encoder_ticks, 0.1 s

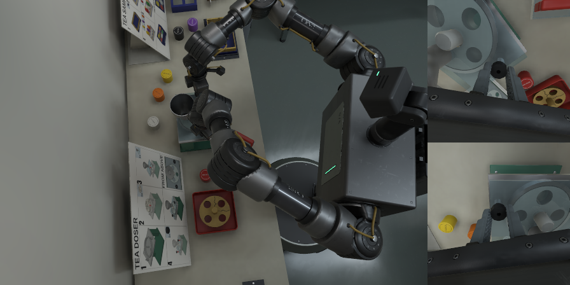R joints 104 25 -112 86 -71 14 120, 594 -214 964, 4 6 -100, -51 86 4, 26. L joints 112 -12 -125 78 -52 26 -123, 545 -54 963, 6 -4 -100, -79 61 -7, 26. Torso joints 733. Camera 410 365 2114, 7 -32 -95, -98 -18 -2
3235,2334,779,3022,1236,2209,3413,26,3327,1906,627,2936,1455,2343,645,26,733

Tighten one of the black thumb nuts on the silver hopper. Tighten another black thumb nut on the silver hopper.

3232,2334,781,3017,1237,2214,3420,14,3329,1910,627,2945,1462,2334,637,14,733
